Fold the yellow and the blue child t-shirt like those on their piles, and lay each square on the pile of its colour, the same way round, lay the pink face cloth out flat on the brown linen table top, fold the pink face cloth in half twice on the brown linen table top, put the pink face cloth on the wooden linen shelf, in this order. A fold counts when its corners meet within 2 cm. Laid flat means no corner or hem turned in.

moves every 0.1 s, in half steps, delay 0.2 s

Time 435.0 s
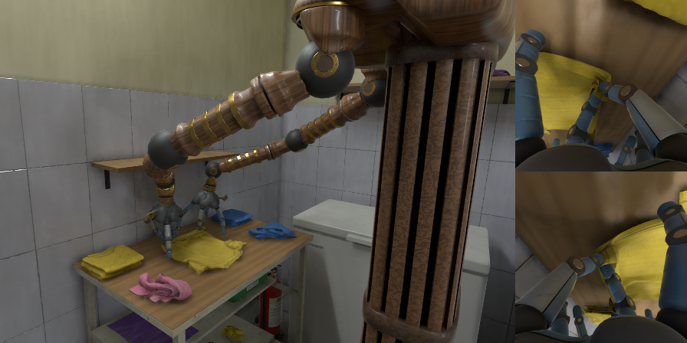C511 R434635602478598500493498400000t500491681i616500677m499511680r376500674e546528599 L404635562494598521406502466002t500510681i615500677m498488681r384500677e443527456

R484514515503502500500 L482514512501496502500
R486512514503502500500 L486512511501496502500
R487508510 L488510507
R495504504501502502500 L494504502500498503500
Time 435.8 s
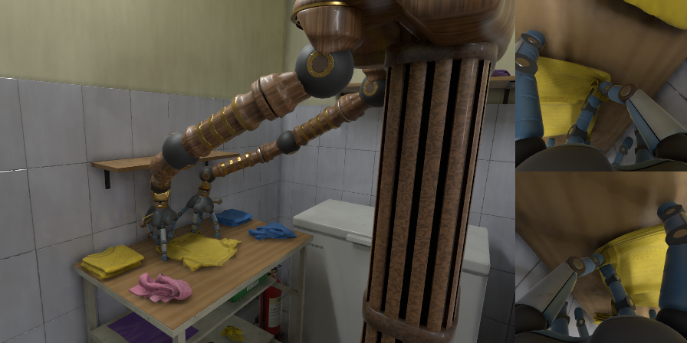C511 R427641606478597501490499401000t500491681i616500677m499511680r376500674e539530592 L398641566492597521407500462002t500510681i615500677m498488681r384500677e448528466

hold
hold
R503496498 L503498498
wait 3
R503496500501500502500t500509494i503500499m501490493r496500498 L500496497t500492495i503500499m502512493r497500498
R502496503t500494498i513500493m501504497r492500495 L498496497501500502500t500506498i514500493m502498497r486500492
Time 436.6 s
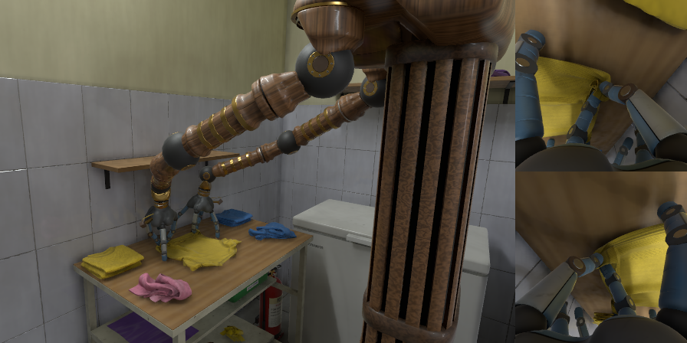C511 R427641606477597501490499401000t500491681i616500677m499511680r376500674e539530592 L398641566492597521407500462002t500510681i615500677m498488681r384500677e448528466

R504496505t500480499i525500485m501520500r485500489 L496494495t500518499i521500487m502481499r476500485
R504496505t500475499m501524500r488500491 L495496494503500500500t500522500i524500484m502476499r478500487
R502494506500500503500t500481500i515500489m501522501 L496496495t500519500i518500487m501477500r485500490
R501494504t500489499i510500492m500512500r490500492 L498496497503500500500t500511499i512500491m500488500r490500492
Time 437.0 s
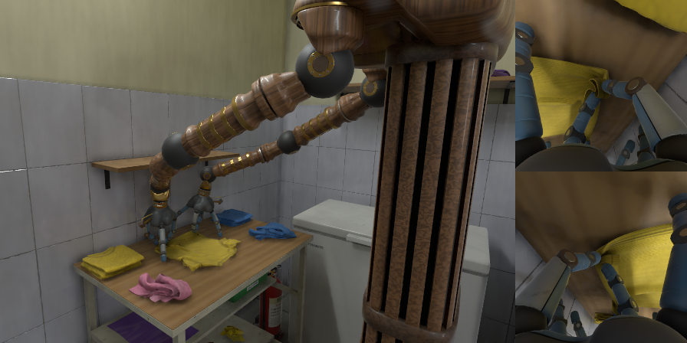C511 R427640608477597501490499401030t500475680i636500665m500524679r364500666e539530592 L396640566491597522407500462029t500525680i634500666m500476678r364500665e447528465

R502496503 L499494498
R502496503501500502500i504500497m500501500 L499494498
L500496497r495500496
hold
